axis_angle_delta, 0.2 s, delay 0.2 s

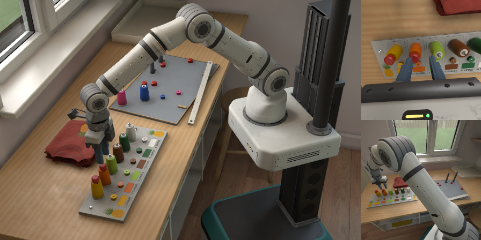R 684 97 121, 0 0 -100, -57 -82 0, 34. Base. Camera 820 1350 1176, -24 -76 -60, -95 32 -2

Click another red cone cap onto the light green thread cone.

position: -4.1 -8.7 1.1; rotation: 0.07 1.00 0.03 0.1
